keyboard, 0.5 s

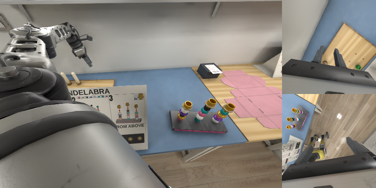R 437 -6 -76, 0 100 0, 72 0 -70, 110. L -349 371 621, 20 98 8, 38 0 -92, 33. Base. Head 44 48. Camera 517, 0 74 67, 100 0 0

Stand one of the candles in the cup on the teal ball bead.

L> a69 r11 s34 i1 q19 l1
